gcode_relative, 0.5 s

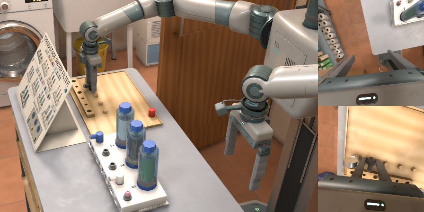R 665 -568 28, 0 0 -100, -15 99 0, 41. L 468 352 307, 0 0 -100, 0 -100 0, 128. Base. Camera 1021 1113 1110, -31 -76 -57, -94 34 6

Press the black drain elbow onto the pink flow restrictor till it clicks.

T1 G91 G1 X-1.0 Y0.4 Z0.3 A0.1 B0.1 C-0.1 S0.8
